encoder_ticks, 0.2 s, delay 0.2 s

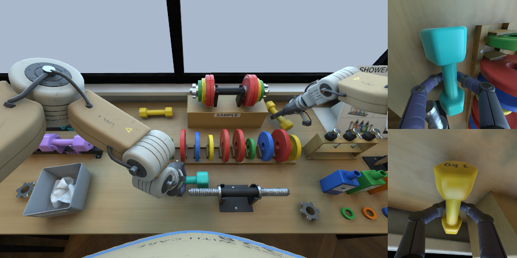R joints 83 30 -120 40 -36 19 6, 600 -390 42, 38 14 -91, -34 94 0, 14, tips 0 -15 145, 0 16 146. L joints 87 -1 -118 116 -62 -39 20, 303 34 42, 33 -22 -92, 94 -2 34, 14, tips 0 12 144, 0 -18 147. Torso joints 535. Base. Head 0 52. Camera 98 -3 597, 61 0 -79, 0 -100 0
2994,2388,683,2506,1640,2265,2116,14,0,-15,145,0,16,146,3033,2032,700,3371,1344,1602,2277,14,0,12,144,0,-18,147,535,0,0,2048,2048,2640

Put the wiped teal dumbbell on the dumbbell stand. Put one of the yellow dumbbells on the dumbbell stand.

3073,2432,698,2603,1576,2239,2120,0,0,13,129,0,-27,117,3126,2045,753,3445,1293,1675,2350,0,0,-14,129,0,28,115,534,0,0,2048,2048,2640
